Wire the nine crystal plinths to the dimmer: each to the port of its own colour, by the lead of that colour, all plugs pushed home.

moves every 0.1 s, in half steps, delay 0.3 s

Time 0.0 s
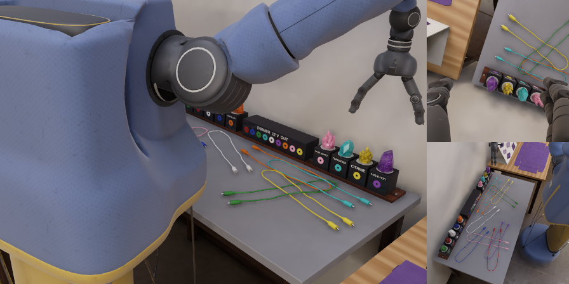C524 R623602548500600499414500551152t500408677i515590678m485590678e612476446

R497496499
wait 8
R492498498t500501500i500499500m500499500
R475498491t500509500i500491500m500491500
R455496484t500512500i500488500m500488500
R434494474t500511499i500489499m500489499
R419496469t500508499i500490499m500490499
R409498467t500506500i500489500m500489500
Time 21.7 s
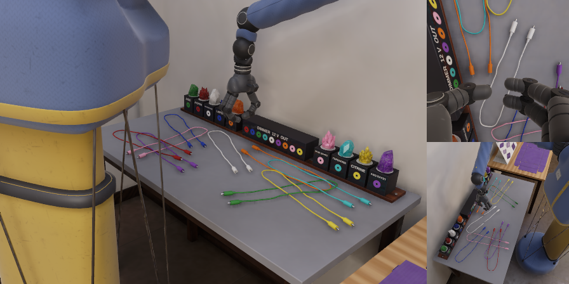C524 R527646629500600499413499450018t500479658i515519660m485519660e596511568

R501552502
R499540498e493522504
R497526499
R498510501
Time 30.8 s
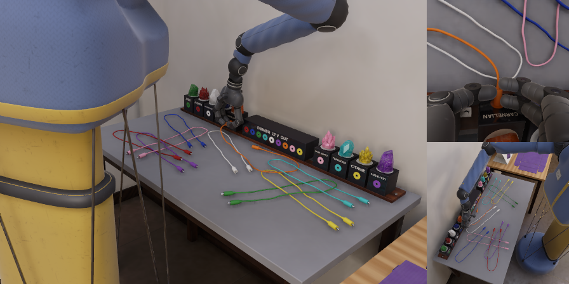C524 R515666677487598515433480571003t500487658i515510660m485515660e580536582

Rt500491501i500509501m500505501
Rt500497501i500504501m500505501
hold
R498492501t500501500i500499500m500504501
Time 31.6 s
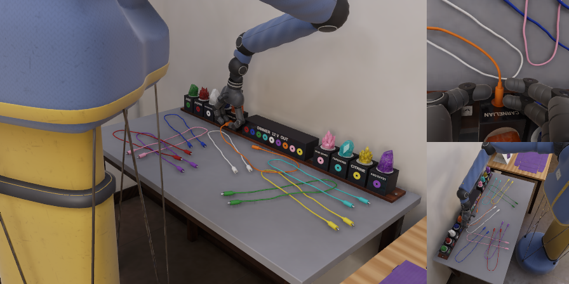C524 R516666676488598515432481571018t500479659i515520660m485520660e580536581

R476470472497440499500
R478478476496430497500e492464527
R476482481498426496500e487462534
R478486480499426498500e484468534
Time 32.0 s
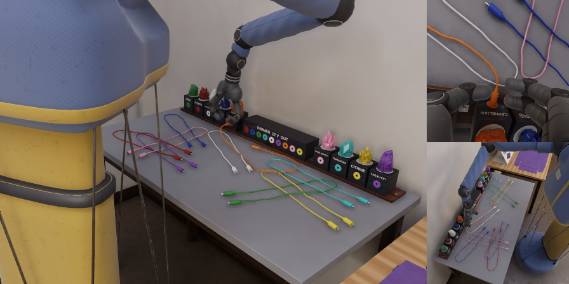C524 R511659671485598512418481554018t500479659i515519660m485521661e583532580

R478488480497426499500e479472536
R479488482498424496500e473468542
R481492481498426496500
R479492482499426498500
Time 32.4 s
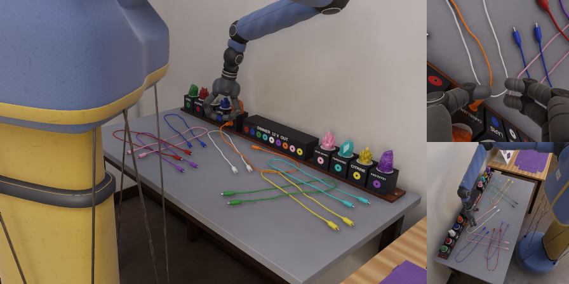C524 R507656666482598502402482501018t500479659i515519660m485520660e581524586

R479494482501424497500
R478494485501426497500
R480494484501426497500e464468542
R480494484501426497500
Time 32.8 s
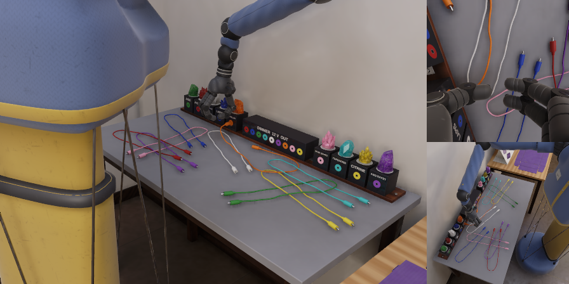C524 R502654661487599492420484441018t500479659i515519660m485520660e574516596

R478496485501426497500
R479498482501426497500
R479496482502426499500
R479498482502426499500e463470533
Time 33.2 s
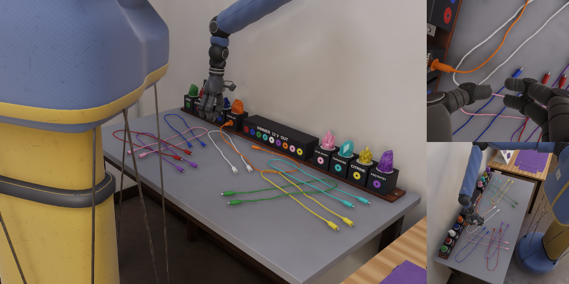C524 R499654658493599487459486410018t500479659i515519660m485520660e568511603

R480500484502426499500
R479498482502426499500e475492520
R481498481502428499500e489512506
R479500482502426499500
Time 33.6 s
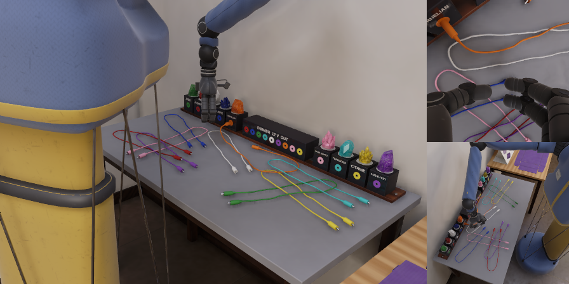C524 R494654654502599487522487403018t500479659i515519660m485520660e559502612

R479502482502426499500e491512505
R475504479501424502500e495514503
R478502480501426502500e492500507
R478502480501426502500e503516496
